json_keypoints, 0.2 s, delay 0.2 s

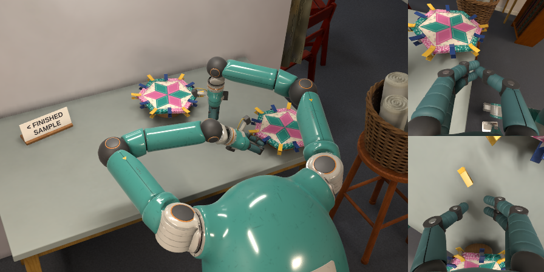R 611 -142 864, 0 0 -100, 86 -51 0, 27, tips 0 -23 145, 12 22 147, -12 22 147. L 371 -188 920, -1 -81 -59, -99 -8 13, 0, tips 0 8 144, 12 -2 146, -12 -3 145. Base. Camera -735 638 2182, 65 -36 -67, -45 -89 5
{"right": {"points": [611.3, -142.1, 984.4, 590.9, -130.5, 864.3, 631.6, -154.3, 864.4], "thumb": [0.0, -22.5, 145.1], "index": [11.5, 21.8, 146.9], "middle": [-11.5, 21.7, 146.6]}, "left": {"points": [372.1, -91.5, 990.6, 361.5, -189.2, 921.0, 381.2, -187.5, 918.5], "thumb": [0.0, 7.7, 143.7], "index": [11.5, -1.8, 145.7], "middle": [-11.5, -3.3, 145.4]}, "base": [0.0, 0.0, 0.000]}

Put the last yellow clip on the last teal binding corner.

{"right": {"points": [614.1, -110.8, 968.3, 594.5, -98.0, 848.3, 633.2, -124.8, 848.4], "thumb": [0.0, -22.6, 145.1], "index": [11.5, 21.9, 146.9], "middle": [-11.5, 21.9, 146.6]}, "left": {"points": [372.2, -91.9, 990.5, 361.3, -189.6, 921.0, 381.6, -187.9, 918.4], "thumb": [0.0, 7.3, 143.6], "index": [11.5, -0.8, 145.7], "middle": [-11.5, -2.6, 145.3]}, "base": [0.1, 0.0, 0.000]}
